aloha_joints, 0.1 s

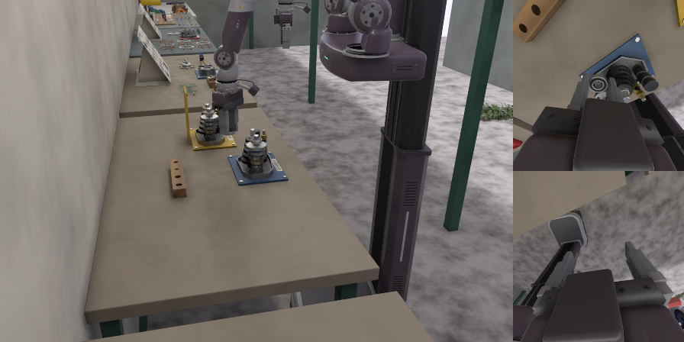R joints 54 29 -9 137 1 23 -55, 239 -434 311, 0 0 -100, 0 -100 0, 94. L joints -7 44 30 87 0 20 -29, 456 143 154, 0 0 -100, -59 -81 0, 34. Torso joints 923. Base. Camera 394 1502 648, -1 -90 -43, -100 2 -1
[-0.115, 0.773, 0.515, 1.510, -0.007, 0.342, -0.505, 0.36, 0.944, 0.510, -0.150, 2.387, 0.010, 0.395, -0.954, 1.00, 0.923, 0.000, 0.000, 0.000]

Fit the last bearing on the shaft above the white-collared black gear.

[-0.185, 0.624, 0.571, 1.673, -0.011, 0.282, -0.562, 0.00, 0.944, 0.510, -0.150, 2.387, 0.012, 0.395, -0.956, 1.00, 0.923, 0.000, 0.000, 0.000]
